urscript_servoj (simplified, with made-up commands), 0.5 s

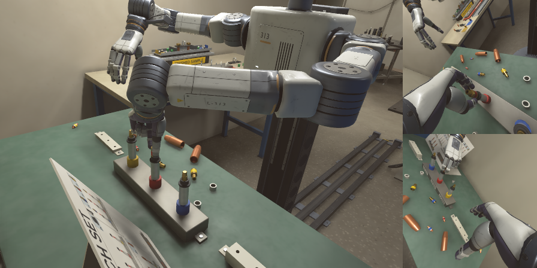R joints 71 82 -59 123 88 -66 12, 465 -302 231, 0 0 -100, 86 50 0, 96, tips 15 -12 123, 21 106 124, 4 106 125, -13 107 122, -28 104 102. L joints 87 18 -89 63 123 -79 -76, 578 12 152, 0 1 -100, 46 89 1, 24, tips 15 -28 124, 23 -66 126, 6 -67 125, -10 -40 59, -22 -40 54. Torso joints 689. Base. Camera 879 488 502, -60 -64 -48, -75 66 7
right: servoj([1.2397, 1.4295, -1.0214, 2.1542, 1.5303, -1.1461, 0.2072])
right: rq_move(0)
right: set_thumb([0.015, -0.012, 0.123])
right: set_index([0.021, 0.106, 0.124])
right: set_middle([0.004, 0.106, 0.125])
right: set_ring([-0.013, 0.107, 0.122])
right: set_little([-0.028, 0.104, 0.102])
left: servoj([1.5242, 0.3079, -1.5506, 1.0973, 2.1457, -1.3775, -1.3271])
left: rq_move(193)
left: set_thumb([0.015, -0.028, 0.124])
left: set_index([0.023, -0.066, 0.126])
left: set_middle([0.006, -0.067, 0.125])
left: set_ring([-0.010, -0.040, 0.059])
left: set_little([-0.022, -0.040, 0.054])
set_torso([0.689])
set_base([0.000, 0.000, 0.0000])

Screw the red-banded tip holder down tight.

right: servoj([1.2362, 1.4305, -1.0244, 2.1552, 1.5266, -1.1418, 0.2073])
left: servoj([1.6035, 0.4990, -1.6845, 1.4854, 1.9119, -0.8967, -0.5286])
left: set_index([0.023, -0.067, 0.125])
left: set_middle([0.006, -0.066, 0.125])
left: set_ring([-0.010, -0.041, 0.063])
left: set_little([-0.021, -0.039, 0.060])
set_torso([0.690])
set_base([0.000, 0.000, -0.0001])
